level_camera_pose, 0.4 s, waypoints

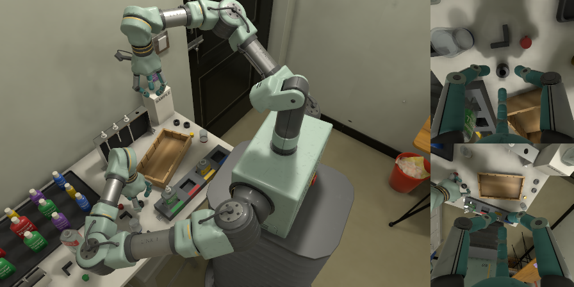R -221 687 806, 0 100 0, 73 0 68, 24, tips 0 -20 146, 17 10 146, -17 10 147. L -298 1015 587, 1 100 0, -95 1 30, 50, tips 0 33 147, 29 -17 147, -29 -16 146. Base. Camera 1958, -1 77 64, 100 2 0
R445672452500600500573500568024t500500500i500500500m500500500 L426754397501600500405501530050t500500500i500500500m500500500 B500500500

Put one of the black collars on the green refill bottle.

R445672451500600500573500568024 L425758397500600500405500530042t500495500i496502500m504502500
